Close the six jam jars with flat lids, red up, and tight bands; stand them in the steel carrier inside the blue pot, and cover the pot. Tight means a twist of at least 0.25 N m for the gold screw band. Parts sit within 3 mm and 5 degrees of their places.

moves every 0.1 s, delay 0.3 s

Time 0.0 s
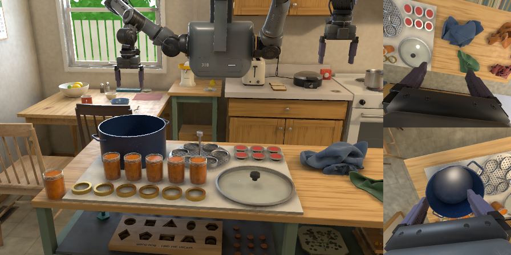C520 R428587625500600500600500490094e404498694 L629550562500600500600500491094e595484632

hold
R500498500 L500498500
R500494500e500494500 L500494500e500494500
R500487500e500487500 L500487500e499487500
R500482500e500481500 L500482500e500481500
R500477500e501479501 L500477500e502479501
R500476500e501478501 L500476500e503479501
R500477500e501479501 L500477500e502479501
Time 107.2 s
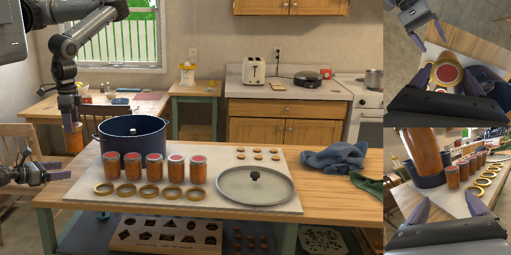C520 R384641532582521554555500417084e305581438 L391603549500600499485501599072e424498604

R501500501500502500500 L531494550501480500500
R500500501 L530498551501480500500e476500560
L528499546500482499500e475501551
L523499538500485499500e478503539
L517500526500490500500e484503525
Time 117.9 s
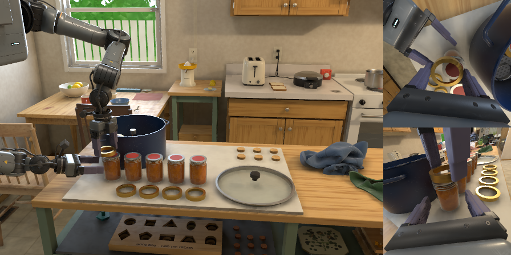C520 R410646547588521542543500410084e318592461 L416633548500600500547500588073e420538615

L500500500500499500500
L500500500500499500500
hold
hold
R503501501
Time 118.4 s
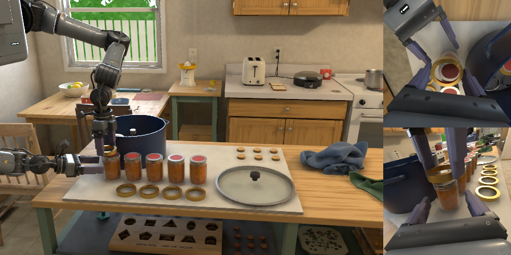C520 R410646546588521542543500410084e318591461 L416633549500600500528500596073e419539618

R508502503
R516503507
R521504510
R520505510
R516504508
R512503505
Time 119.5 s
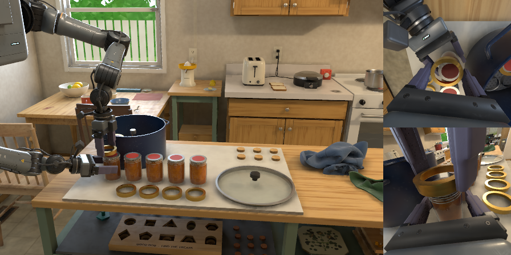C520 R422649552588521542543500410084e326593471 L416633549500600500528500596073e419539618

R500500500500500500490
R500500500500500500490
R498500499500500500490
R496500498
R493500497
R491500496
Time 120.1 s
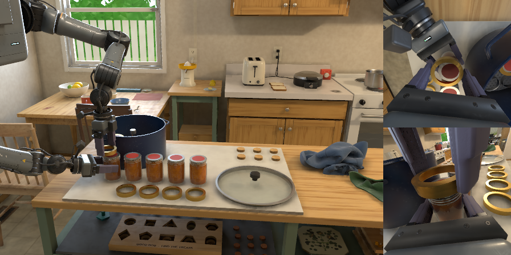C520 R423649552588521542543500410068e327593471 L416633549500600500528500596073e419539618

R493500497
hold
hold
hold
hold
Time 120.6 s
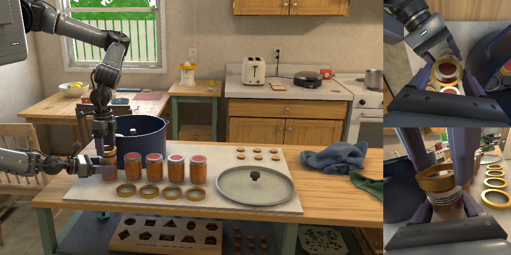C520 R420649551588521542543500410068e325593469 L416633549500600500528500596073e419539618

L500505501
L500511502
L500512501
L501510500
L500507500
L500504500
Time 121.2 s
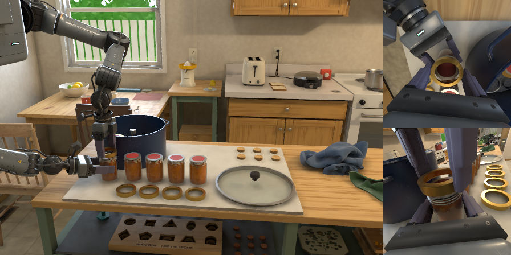C520 R420649551588521542543500410068e324593469 L416636550500600500528500596073e418540618

L500502500
hold
hold
R500500500500499500500 L500502500500504500500
R500500500500498500500 L500502500500510500500
R500500500500497500500 L500502501500524500500
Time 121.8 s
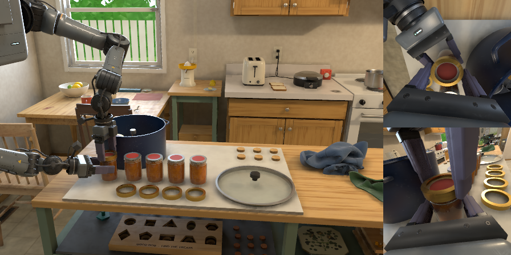C520 R420649551588521542543500410068e324593469 L416638550500600500528500596073e418542617

R499500500500495500500 L500502501500538500500e504490497
R499500501500493500500 L500502501500547501500
R499500501500492500500 L501502501500552500500
R499500501500492500500 L500502501500554500500e505488493
R499500501500492500500 L500502501501555500500
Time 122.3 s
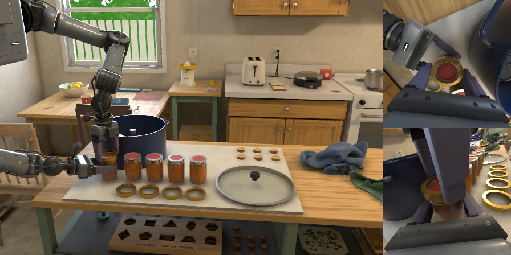C520 R420649551586520547548500412068e326592467 L416638550500600500566500575073e419540617

R499500501500492500500 L500502501501555500500
R499500501500492500500 L501502501500555500500e505485491
R499500501500492500500 L501502500500555500500
R499500501499492501500 L500502500500555500500
R498500501499492500500 L500502500500555499500e504485488
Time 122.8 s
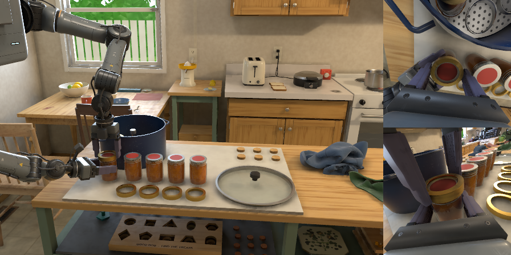C520 R419649551577520560562500421068e331589460 L417638550500600500596500472073e422531613

R498500501500492500500 L499502500500554499500
R498500501500492500500 L499502500500554500500
R498500500500492500500 L499502499500555500500e501494493
R498500500500493500500 L499502499500555500500e500499495
R499500500500493500500 L500502499500555500500e500500498
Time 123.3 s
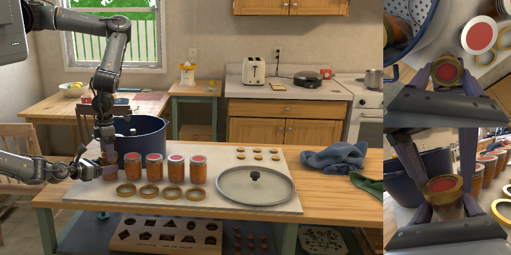C520 R419649552568521570572500430068e335587456 L417639550500600500534500406073e424524608

R499500500500492500500 L500502499500555500500e500501500
R499500501500492500500 L500502500500554500500e500500498
R499500501500492500500 L499502500500554500500e500501501
R499500501500492500500 L499502500500555500500e500501500
R499500501500492500500 L499502500500555500500e500501500
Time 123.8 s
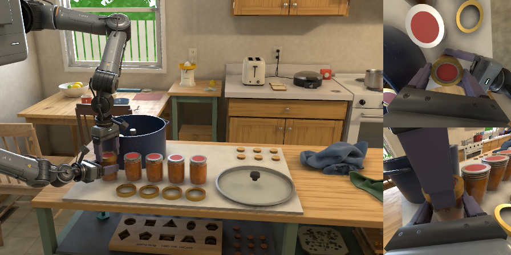C520 R419649552557521579581500441068e340584453 L417639549500600500435500424073e424522606

R499500500500492500500 L499502500500555500500e500501501
R499500501499492500500 L499502501500554500500e500500499
R499500501499492500500 L499502501500554500500e500500501
R499500500500493500500 L499502501500555500500e500500501
R499500499500493500500 L499502500500553500500e500501501
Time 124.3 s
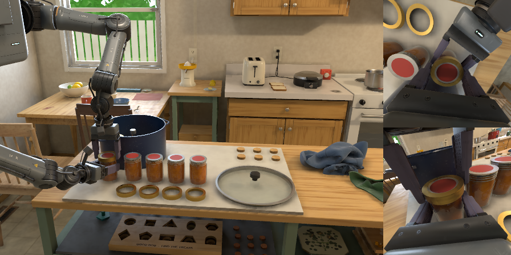C520 R418649552545520587589500454068e346581452 L416639549500600500402500517073e424523606

R499500499500493500500 L499502500500547500500
R499500499500495500500 L500501500500539500500
R500500499500497500500 L500501500500526500500
R500500499500498500500 L499501500500514500500
hold
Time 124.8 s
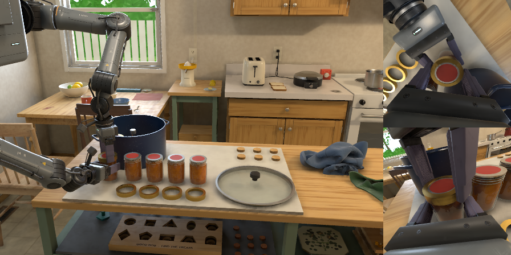C520 R418649553533521592594500467068e352578452 L416640549500600500458500591073e424522605

hold
R500500500500497500513
hold
hold
hold
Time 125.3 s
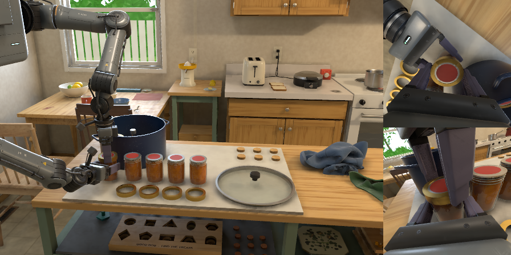C520 R418649553533520592594500467068e352578452 L416640550500600500473500596072e424520604

hold
hold
R499500500 L500500500
R498499497 L500497500
R496498493 L500492500
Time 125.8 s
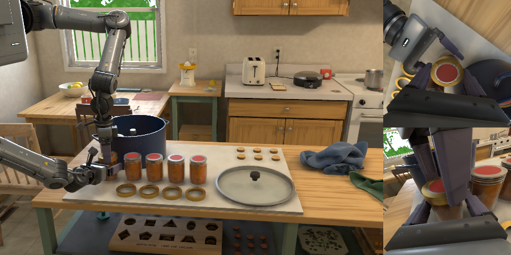C520 R418649553531520593595500469081e353578453 L416640550500600500475500597072e425520603

R493495483500501500500 L501478499
R488492475500504500500 L501464499
R482488470500513500500 L501454499
R477485472500524500503 L500451500
R480486478500535500500 L499451501
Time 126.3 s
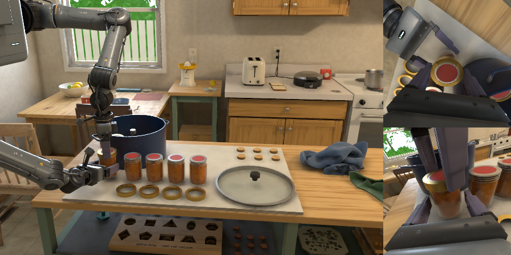C520 R415647547532521593595500468081e352577449 L416634550500600500475500597072e425517605

R488488483501541500500 L500451504500498500500
R495493489501537500500 L500453512501489500500
R500497492500530500500 L499457522500478500500
R502499495500518500500 L498467536500466500500
R501500499500508500500 L497479548500456500500
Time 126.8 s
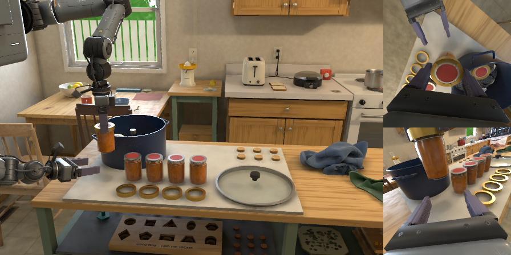C520 R406640534579521557559500419084e320582440 L416605552500600500468500595072e423496614

L497490551500451500500
L496497553500449500500e478504554
L495499554500449500500e472505555
L496499553500449500500e467508554
L496500553501449500500e463512552
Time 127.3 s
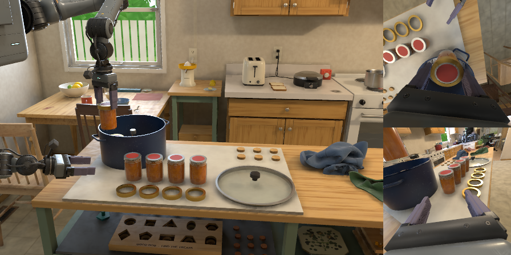C520 R406640533588522543544500410084e315586446 L414595574500600500413500550072e417493637

R500500500 L496499551500451500500e458513548
L496499544500457500500e460512540
L497500535500466500500
L499504521500479500500
L500507511501491500500
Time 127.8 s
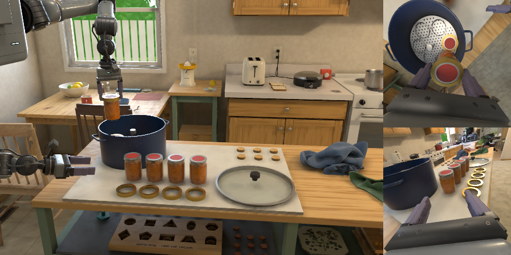C520 R406640533588521543544500410084e315586446 L411595603500600499410500457072e397499667

L500505503501497500500
L500501500
L500500500
hold
hold
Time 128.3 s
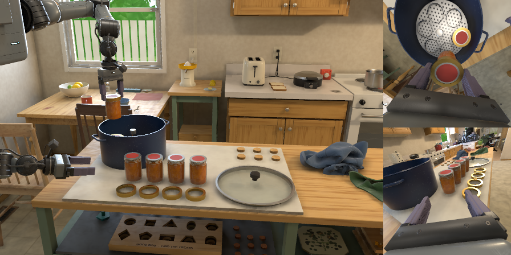C520 R406640533588521543544500410084e315586447 L411597611500600500425500434072e387503675

hold
L502502500
L503508500
L502521500
L501533500
L500542500e508521496
